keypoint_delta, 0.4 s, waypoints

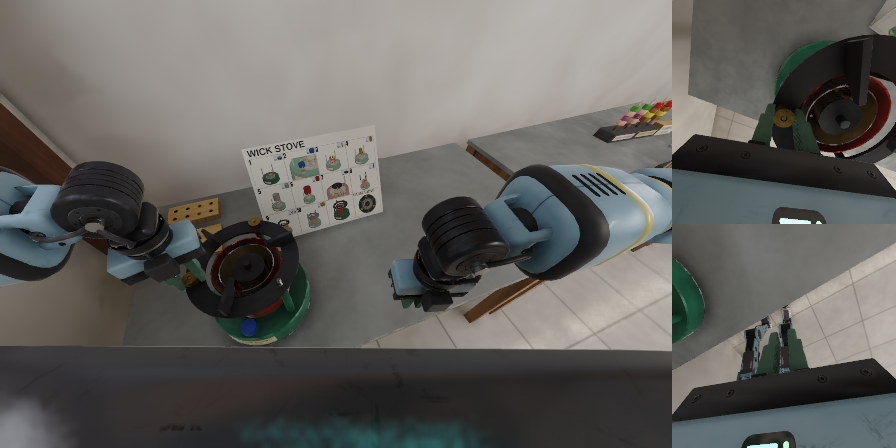R 143 417 158, -1 100 2, 100 1 5, 12. L -278 396 194, 0 100 0, 85 0 52, 25. Base. Camera 619, 0 77 64, 100 0 0

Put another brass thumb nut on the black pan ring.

R500500500 L500501500495500464505500536 B500500500
